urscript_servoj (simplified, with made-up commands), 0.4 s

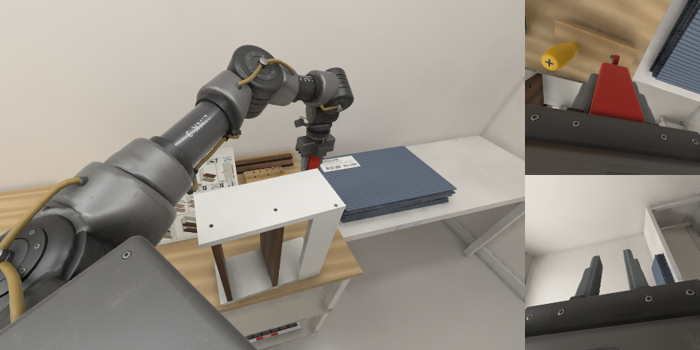R joints 88 141 -132 129 32 12 -25, 250 -610 320, 99 -15 0, 0 0 -100, 32. L joints 103 15 -128 54 -70 31 8, 668 274 211, -2 0 -100, 85 -53 -2, 42. Torso joints 853. Base. Head 38 42. Camera 116 52 696, 59 46 -67, 61 -79 0
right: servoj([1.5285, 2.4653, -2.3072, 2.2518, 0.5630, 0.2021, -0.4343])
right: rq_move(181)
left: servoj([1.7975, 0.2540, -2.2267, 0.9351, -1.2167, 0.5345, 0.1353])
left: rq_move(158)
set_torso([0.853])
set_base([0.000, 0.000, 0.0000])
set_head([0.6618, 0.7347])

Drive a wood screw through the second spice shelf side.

right: servoj([1.5284, 2.4666, -2.3076, 2.2510, 0.5633, 0.2043, -0.4339])
left: servoj([1.8406, 0.2492, -2.2284, 0.9347, -1.2559, 0.5653, 0.1180])
left: rq_move(181)
